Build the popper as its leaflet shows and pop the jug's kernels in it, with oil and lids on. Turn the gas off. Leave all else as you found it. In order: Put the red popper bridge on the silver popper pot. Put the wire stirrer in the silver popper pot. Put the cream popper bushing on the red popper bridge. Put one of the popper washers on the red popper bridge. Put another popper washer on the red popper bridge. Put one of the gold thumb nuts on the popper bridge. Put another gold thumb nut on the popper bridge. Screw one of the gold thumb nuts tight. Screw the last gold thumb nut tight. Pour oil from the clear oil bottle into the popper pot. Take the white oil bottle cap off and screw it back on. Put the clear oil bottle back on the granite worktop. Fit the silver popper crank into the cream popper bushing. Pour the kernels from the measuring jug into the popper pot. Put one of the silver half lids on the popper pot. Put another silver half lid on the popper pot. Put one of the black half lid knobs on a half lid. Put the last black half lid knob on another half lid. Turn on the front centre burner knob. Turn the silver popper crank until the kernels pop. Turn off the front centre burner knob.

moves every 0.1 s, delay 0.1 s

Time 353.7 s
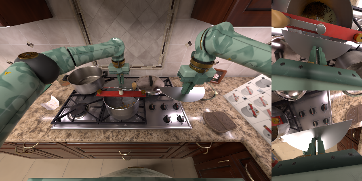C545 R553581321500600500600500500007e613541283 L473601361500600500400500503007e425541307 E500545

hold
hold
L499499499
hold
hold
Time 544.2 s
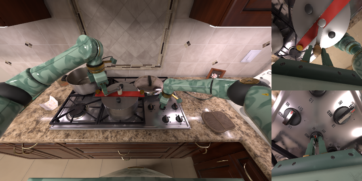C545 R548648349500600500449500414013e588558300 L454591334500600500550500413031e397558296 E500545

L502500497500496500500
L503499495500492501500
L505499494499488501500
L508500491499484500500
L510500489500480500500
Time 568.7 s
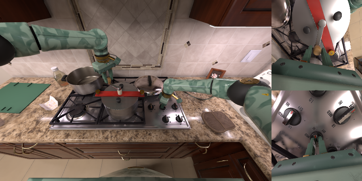C545 R548648349500600500449500414013e588558300 L456591357500600500435500424031e413523301 E500545

L513500511501524500500
L516499512501528500500
L520499511500532500500
L523500509500534500500
L526500507501538500500
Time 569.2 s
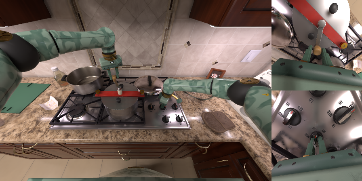C545 R548648349500600500449500414013e588558300 L465591363500600499405500467031e422529305 E500545

L529500504501541500500
L531500499501544500500
L532500494501546500500e520506503
L531500488500549500500e516505502
L530500482500550500500e511505502
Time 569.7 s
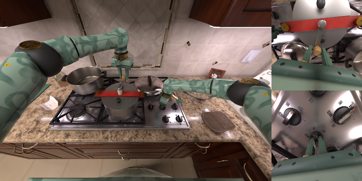C545 R548648349500600500449500414013e588559300 L481592362500600500412500548031e433534307 E500545

L527500476500552500500
L522499471500553500500
L515500467500554500500
L509500464500554500500
L502500463500555500500
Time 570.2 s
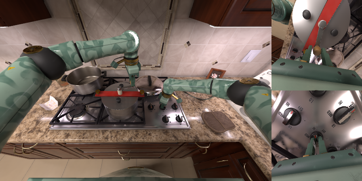C545 R548648349500600500449500414013e588558300 L491591346500600501492499600031e430538308 E500545

L495501463499554500500
L487500465499554500500
L481500468499554501500
L475501473499552501500
L472501479499551501500
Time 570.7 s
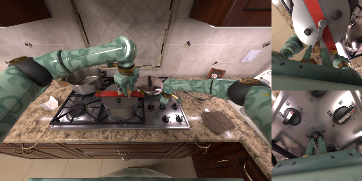C545 R548648349500600500449500414013e588558300 L484591329500600501580499561031e416545305 E500545

L469500486499550501500
L468500491499548501500
L469501497499545500500
L471501502499542500500e480519489
L474500506500540501500e486518491
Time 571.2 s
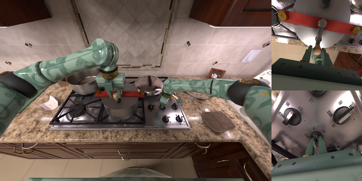C545 R548648349500600500449500414013e588558300 L467591325501600500598499479031e402554300 E500545

L477500509500537501500e489513492
L481500510500532501500e491505494
L484500511500529500500e494503496
L487500512500526500500e494499497
L490499512500522500500e496499498
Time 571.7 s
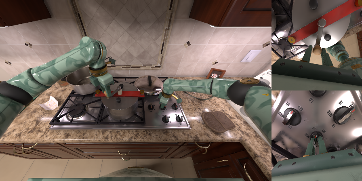C545 R548648349500600500449500414013e588558300 L457592330500600500569500428031e397558297 E500545

L493499509500518500500
L495500507500514500500
L497500505500509501500
L499500503501505501500e501498501
L501499501501501500500
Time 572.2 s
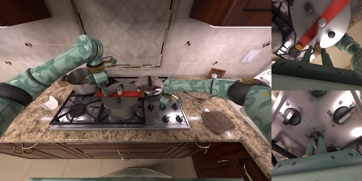C545 R548648349500600500449500414013e588558300 L454591334500600500551500414031e397558296 E500545

L502499498500497500500e498494500
L503500495500492500500e497492500
L505500493500488500500
L508500491500484500500
L510499490500480500500
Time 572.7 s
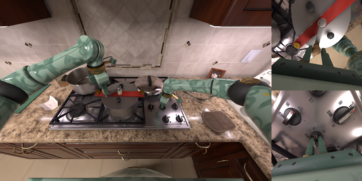C545 R548648349500600500449500414013e588558300 L456591331500600500564500423031e396555296 E500545

L513499489500476500500
L516500488500472500500
L519500488499469500500
L522499489499466500500
L526499492500462500500
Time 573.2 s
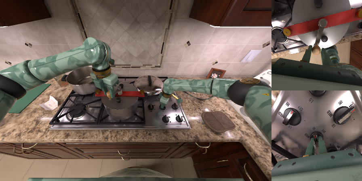C545 R548648349500600500449500414013e588558300 L465591325500600500594500467031e399548299 E500545

L528500496500459500500
L531500501500456500500e525486511
L532499505500454500500e528490511
L532499511500451500500e530490510
L530499517501449500500
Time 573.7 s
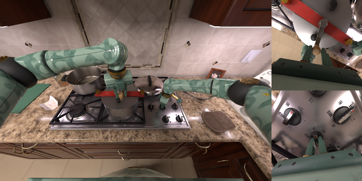C545 R548648349500600500449500414013e588558300 L481591327500600499588501547031e413541305 E500545

L527499524501448500500
L523499529501447499500
L516499533501445499500
L509500536500445500500
L502500538500445500500
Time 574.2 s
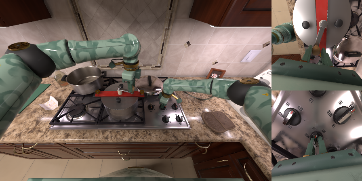C545 R548648349500600500449500414013e588558300 L491592342500600499509501600031e429533307 E500545

L495499538501445500500
L487499535501446500500
L481499532501446500500
L475499526501447500500
L472499521501449500500
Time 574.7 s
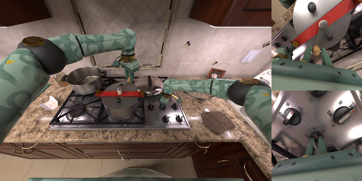C545 R548648349500600500449500414013e588558300 L484592360500600499420500560031e435531307 E500545

L469499515501451500500
L468500509501452500500
L470500502500455500500e479487495
L471500498500457500500e478489496
L474499494500461500500e475494496
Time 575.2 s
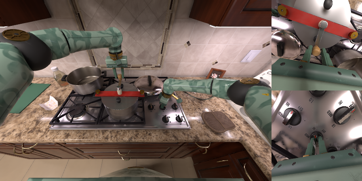C545 R548648349500600500449500414013e588558300 L467592364500600500402500478031e426526305 E500545

L477499491500464500500e475493494
L480499489499467500500e480489493
L484500488499470500500e482491493
L487500488499475500500e483495494
L490500489500478500500e485495494
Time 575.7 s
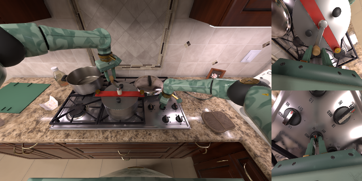C545 R548648349500600500449500414013e588558300 L457591358500600500431500428031e414522302 E500545

L492499490500482500500e489494495
L495499492499486500500e492495495
L497499494499491500500
L499500496500495501500
hold
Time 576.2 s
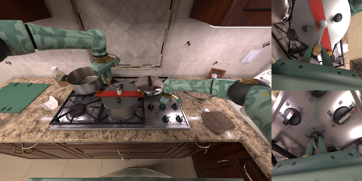C545 R548648349500600500449500414013e588558300 L454591354500600500449500414031e410520300 E500545

hold
hold
hold
hold
hold
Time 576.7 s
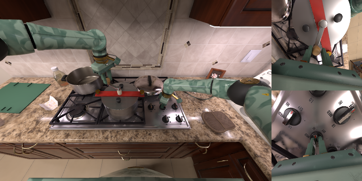C545 R548648349500600500449500414013e588558300 L454591354500600500450500414031e410520300 E500545

hold
hold
hold
hold
hold
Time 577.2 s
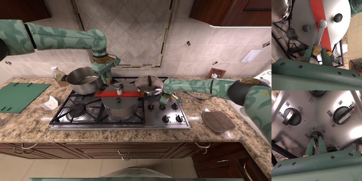C545 R548648349500600500449500414013e588558300 L454591354500600500449500414031e410520300 E500545

L501499501500501500500
L502499502500504500500
L504500504500508500500
L505500506500511500500
L508500508500516500500
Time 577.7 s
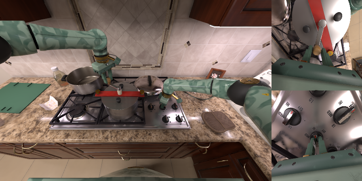C545 R548648349500600500449500414013e588558300 L456591356500600500441500420031e412521301 E500545

L510499510500520500500
L513500511500524500500
L516500512500528500500
L519500511500532500500
L522499510501534500500
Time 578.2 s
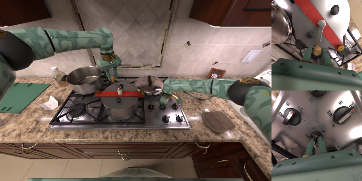C545 R548648349500600500449500414013e588558300 L463591362500600499410500456031e420528305 E500545

L526499507501537500500
L529500504501541500500
L531500499500544500500
L532500494500546500500
L532500488501548500500e513505501
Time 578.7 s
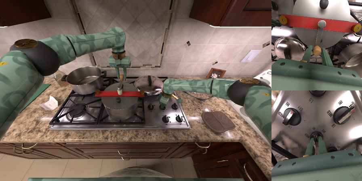C545 R548648349500600500449500414013e588558300 L478591363500600499405500531031e432534307 E500545

L530500482501551500500e508503501
L527500476500552500500e503505501
L522500471500553500500e496506501
L516500467500554500500
L509500464499554500500
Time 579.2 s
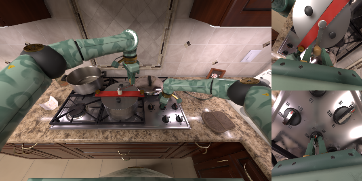C545 R548648349500600500449500414013e588558300 L491591350500600501472499596031e432536308 E500545

L501500462499555500500
L494501463499555500500
L487500466500554500500
L481500468499554501500
L475500473499553501500
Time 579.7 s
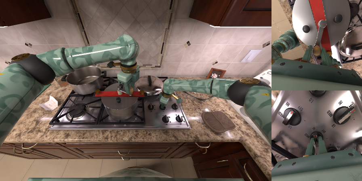C545 R548648349500600500449500414013e588558300 L486591331500600501567499575031e419543306 E500545

L472501479499551501500
L469501485499549501500
L468501491499547501500
L470500497499545500500
L471500502499543500500e481519489
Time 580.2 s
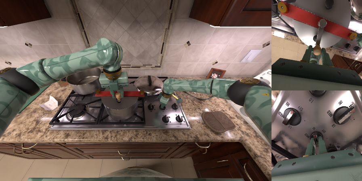C545 R548648349500600500449500414013e588558300 L470591324501600500600499494031e404551301 E500545

L474500506500539501500e487518491
L477500509500536501500
L481500511500533500500e491508494
L484500512500530500500e494503496
L487500512500526501500e495501497
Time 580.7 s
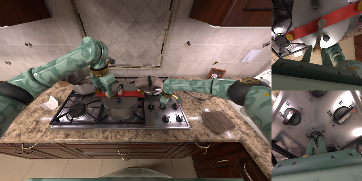C545 R548648349500600500449500414013e588558300 L459591329500600500575500434031e398558297 E500545

L490500511500522501500e498499499
L493500509500518500500e498500499
L495499508500514500500
L497499505501509500500
L499500503501505500500e502506500
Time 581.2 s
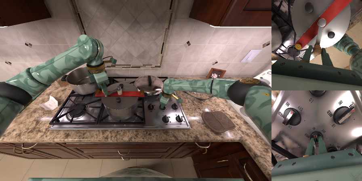C545 R548648349500600500449500414013e588558300 L454591334500600500552500414031e397558296 E500545

L501500500500501500500
L502500498500497500500
L504499496500492500500
L505499493500488500500
L507500491500484500500
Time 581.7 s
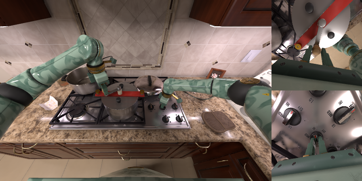C545 R548648349500600500449500414013e588558300 L455591332500600500559500419031e397558296 E500545

L510500489500480500500
L513500488500476500500
L516499488500472500500
L519499489499468500500e508489506
L522500490499466500500e513488508
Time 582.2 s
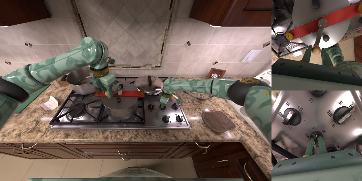C545 R548648349500600500449500414013e588558300 L463591327500600500589500455031e399553298 E500545

L526500492500462500500e515486509
L529499496500459500500e518484510
L531499500500456500500e523484511
L532500505500454500500
L531500512500452500500
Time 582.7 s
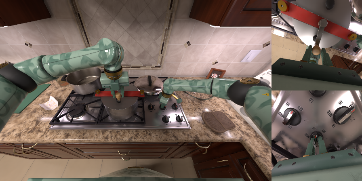C545 R548648349500600500449500414013e588558300 L478591325500600500595500530031e410545304 E500545

L530499517500449500500
L527499523500448500500
L523499529501447499500
L516499533501446499500
L510499536501445500500
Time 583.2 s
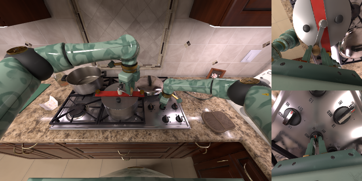C545 R548648349500600500449500414013e588558300 L490591339500600499529501596031e426536307 E500545

L502499538501445500500
L495499538501445500500
L487499535501445499500
L480499532501446500500
L475499526500447500500
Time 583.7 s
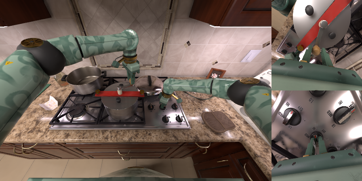C545 R548648349500600500449500414013e588558300 L486591357500600500434500575031e435532307 E500545

L472500521500449500500
L470500515501451500500
L468500509501452500500
L469499502500455500500
L471499497500458500500
